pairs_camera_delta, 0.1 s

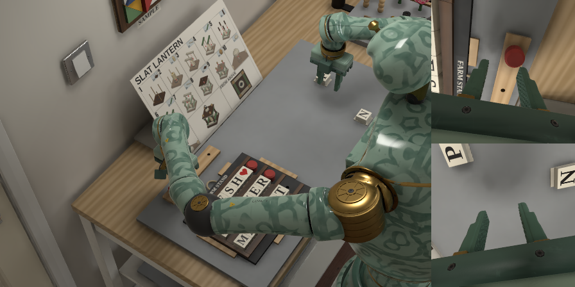R 330 -177 1886, 5 63 77, 82 42 -40, 44. L -96 101 1734, 6 65 76, -81 -41 41, 42. Base. Camera 1457, -5 -64 -76

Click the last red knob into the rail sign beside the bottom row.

R: position x=+0 y=+0 z=+0 | L: position x=-17 y=+2 z=-1 rotation rx=+0.1 ry=-0.4 rz=+0.3
